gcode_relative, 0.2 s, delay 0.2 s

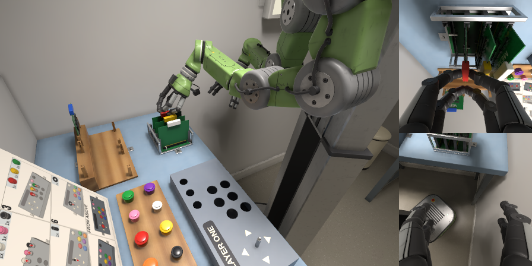R 236 -302 76, 44 37 -82, 69 -72 4, 126, tips 18 -74 147, 18 74 147, -18 74 147, -18 -74 147. L 457 -65 131, 53 33 -78, -54 84 -1, 4, tips 18 10 144, 18 -11 144, -18 -5 146, -18 3 146. Base. Camera 266 609 551, 6 -80 -60, -99 -10 3

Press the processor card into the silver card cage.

T2 G91 G1 X0.4 Y0.7 Z-5.7 A0.0 B0.0 C0.0 S0.0
T2 M100 (thumb) -0.4 0.0 -2.0
